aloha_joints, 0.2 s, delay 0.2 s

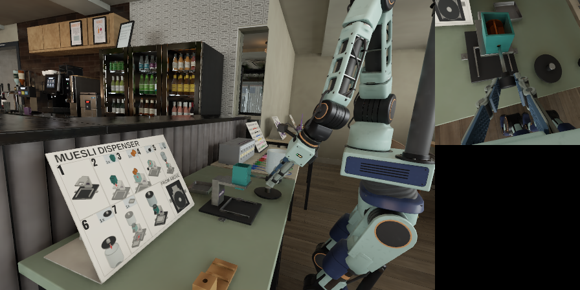R joints -74 29 -4 135 -66 38 118, 293 254 153, 55 -21 -81, 15 -93 34, 31. Torso joints 392. Base. Camera 82 965 383, 52 -83 -17, -84 -54 5
[-1.297, 0.504, -0.067, 2.359, -1.153, 0.662, 2.051, 0.23, 0.392, 0.000, 0.000, 0.000]

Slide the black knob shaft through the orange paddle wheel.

[-1.236, 0.516, -0.089, 2.318, -1.164, 0.631, 1.975, 0.14, 0.392, 0.000, 0.000, 0.000]
